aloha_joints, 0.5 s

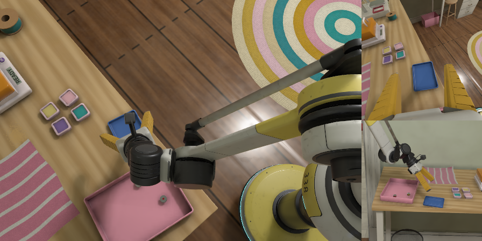R joints -1 50 149 -38 69 65, 689 -134 115, 37 -57 -74, -84 -55 0, 111. Torso joints 166. Camera 504 152 964, 3 -35 -94, -100 -8 0
[-0.023, 0.875, 2.608, -0.663, 1.205, 1.140, 1.00, 0.166]

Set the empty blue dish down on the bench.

[-0.028, 0.865, 2.604, -0.670, 1.206, 1.146, 1.00, 0.166]
